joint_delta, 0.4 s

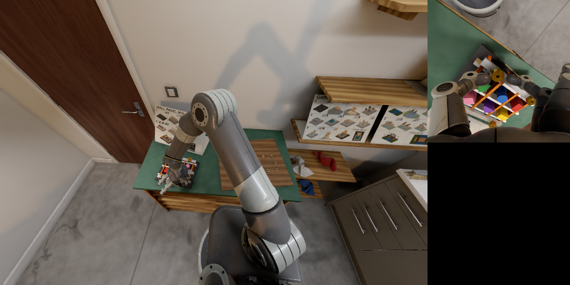R joints -34 50 22 111 -43 28 -46, 349 407 923, -2 5 -100, -52 85 6, 29, tips 0 -28 157, 30 125 157, 0 25 160, -30 125 157. Torso joints 930. Base. Camera 14 164 1791, 61 6 -79, 9 -100 0

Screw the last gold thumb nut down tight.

R581545603476365599059499t500501500i500500499m500500500r500500500 B500500500
